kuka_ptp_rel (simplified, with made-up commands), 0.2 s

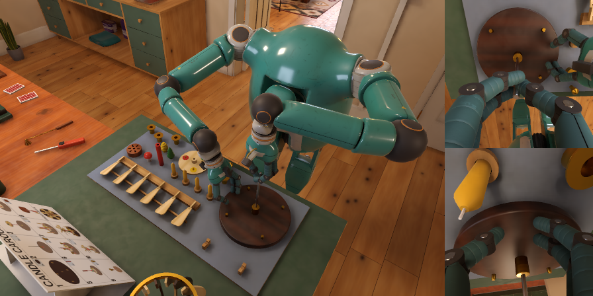R joints 75 40 -65 97 85 -72 -112, 439 -3 49, -8 36 -93, -100 0 9, 34, tips 0 -26 145, 12 25 147, -12 25 147. L joints 100 51 -67 103 -82 95 -21, 444 91 217, 0 0 -100, -9 -100 0, 0, tips 0 4 144, 12 -1 144, -12 -10 146. Torso joints 466. Base. Camera 946 321 850, -59 -41 -69, -58 81 0

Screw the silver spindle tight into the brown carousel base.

R: GRIP(36.5)
L: PTP_REL {A1 -0.23, A2 -0.58, A3 0.47, A4 0.07, A5 -0.36, A6 0.52, A7 -22.63}
